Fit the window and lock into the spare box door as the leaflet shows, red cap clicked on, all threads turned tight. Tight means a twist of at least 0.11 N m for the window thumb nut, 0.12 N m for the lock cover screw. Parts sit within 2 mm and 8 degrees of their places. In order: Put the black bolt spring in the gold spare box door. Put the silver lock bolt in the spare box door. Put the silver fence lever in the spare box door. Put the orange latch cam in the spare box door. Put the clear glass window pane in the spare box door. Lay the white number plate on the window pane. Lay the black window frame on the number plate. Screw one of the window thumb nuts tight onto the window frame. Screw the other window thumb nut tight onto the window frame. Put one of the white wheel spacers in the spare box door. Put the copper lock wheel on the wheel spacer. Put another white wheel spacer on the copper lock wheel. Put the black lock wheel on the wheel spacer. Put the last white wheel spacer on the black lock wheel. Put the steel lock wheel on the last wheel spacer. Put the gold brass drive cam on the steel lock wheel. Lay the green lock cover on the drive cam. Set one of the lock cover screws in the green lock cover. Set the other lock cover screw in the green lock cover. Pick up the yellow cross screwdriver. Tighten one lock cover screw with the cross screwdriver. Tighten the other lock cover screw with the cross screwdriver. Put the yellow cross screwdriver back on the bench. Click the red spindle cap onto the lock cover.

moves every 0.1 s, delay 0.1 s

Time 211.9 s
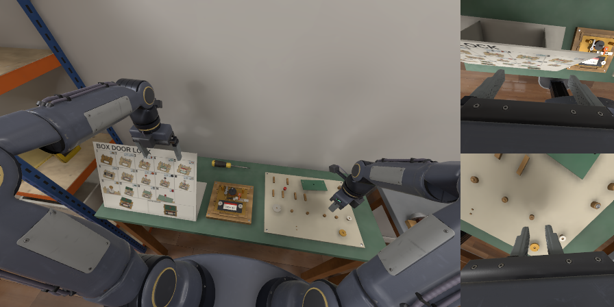C548 R607663323500600500588500547027e590546273 L440612349500600500599500485110e424536275

R545512489500511500500
R535522491500509500500
R520524495
R509520497500502499500
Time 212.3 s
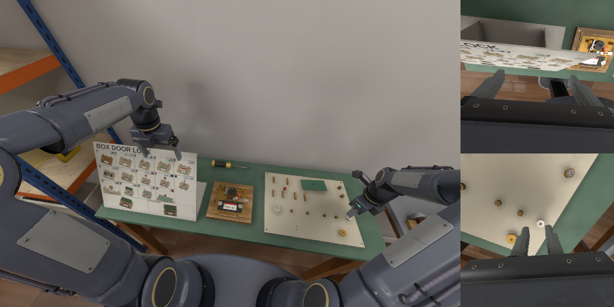C548 R622670320499600500593500536027e596551276 L440612349500600500599500485110e424536275

R501511499
hold
R499499499500500500500
hold
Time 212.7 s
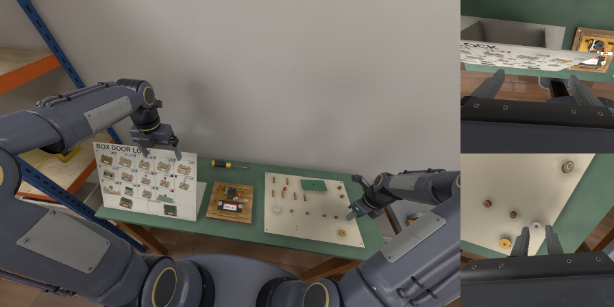C548 R623673319500600500594500535027e597553278 L440612349500600500599500485110e424536274

hold
hold
hold
R499499500
R498499500
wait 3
